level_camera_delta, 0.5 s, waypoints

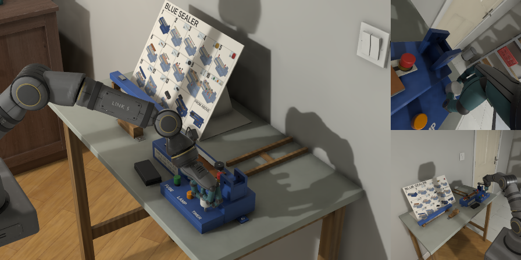R 21 962 1180, -1 100 0, 75 1 -66, 12, tips 17 21 91, 14 55 92, 5 38 53. Base. Camera 1018, 0 54 84, 100 0 0

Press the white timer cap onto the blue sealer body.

R499506499500500500488t500515493i503484491m500500500 B500500500
